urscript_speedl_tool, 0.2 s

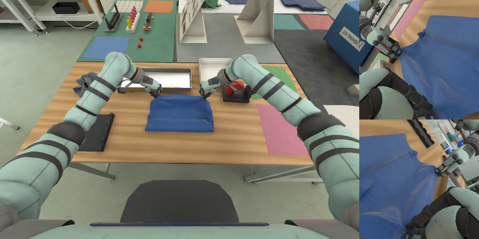R 115 479 410, -5 99 12, -100 -6 3, 0, tips 12 33 105, 18 42 105, 3 39 106. L -108 480 415, 5 99 11, -100 5 4, 0, tips 13 -31 105, 18 -41 105, 3 -38 105. Base. Head 0 52. Camera 1348, 0 86 51, 100 0 0

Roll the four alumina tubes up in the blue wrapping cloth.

speedl(in_tool([0.059, 0.003, -0.044, -0.01, -0.18, -0.01]), a=5) # right
rq_move(254) # right
set_thumb([0.000, 0.000, 0.000]) # right
set_index([0.000, 0.000, 0.000]) # right
set_middle([0.000, 0.000, 0.000]) # right
speedl(in_tool([0.058, -0.004, -0.043, -0.01, -0.16, 0.01]), a=5) # left
rq_move(255) # left
set_thumb([0.000, 0.000, 0.000]) # left
set_index([0.000, 0.000, 0.000]) # left
set_middle([0.000, 0.000, 0.000]) # left
set_base([0.000, 0.000, 0.00])
set_head([0.00, 0.00])
